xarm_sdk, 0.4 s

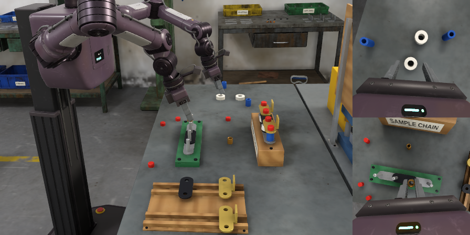R 469 -69 128, 32 14 -94, 41 -91 0, 18. L 496 417 51, 32 14 -94, 41 -91 0, 62. Base. Camera 769 -1267 684, -25 87 -41, 96 26 -4
right.set_servo_cartesian([468.6, -68.5, 127.5, 179.9, -20.5, 24.5])
right.set_gripper_position(137)
left.set_servo_cartesian([496.1, 416.9, 50.9, 179.9, -20.1, 24.0])
left.set_gripper_position(478)
base.move(0.0, 0.0, 0.0)

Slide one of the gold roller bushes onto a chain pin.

right.set_servo_cartesian([466.3, -71.5, 103.3, 180.1, -20.0, 24.2])
right.set_gripper_position(2)
left.set_servo_cartesian([497.5, 417.7, 49.8, 179.9, -20.1, 24.0])
